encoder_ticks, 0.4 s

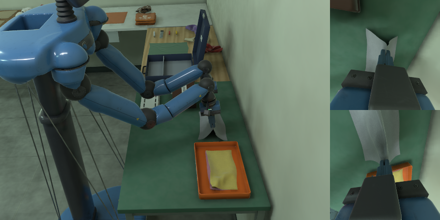R joints -27 41 69 -5 -103 -62, 627 47 89, 15 -1 -99, 99 -4 15, 2. L joints 2 32 86 1 -109 86, 635 238 88, 15 0 -99, 99 -4 15, 2. Torso joints 660. Base. Camera 453 -1263 1070, -4 83 -56, 100 1 -5
1737,2515,2835,1995,882,1343,2,2076,2410,3022,2054,812,3022,2,660,0,0,2048

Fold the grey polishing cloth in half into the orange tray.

1733,2488,2965,1954,854,1327,3,2069,2398,3131,2063,800,3034,3,660,0,0,2048
